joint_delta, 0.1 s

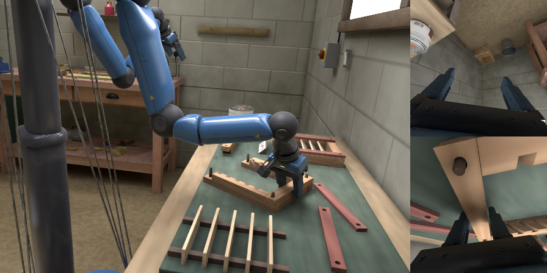R joints 58 11 90 22 -91 -62, 400 -565 978, 41 5 -91, -12 99 0, 41. L joints 11 27 125 0 -113 -11, 591 313 1287, 62 12 -78, -4 99 12, 94. Torso joints 838. Base. Camera -356 -1059 1388, 62 73 -30, 77 -63 6

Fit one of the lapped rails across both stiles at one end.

R500500505500495502500 L500499500500500500500 B500500500
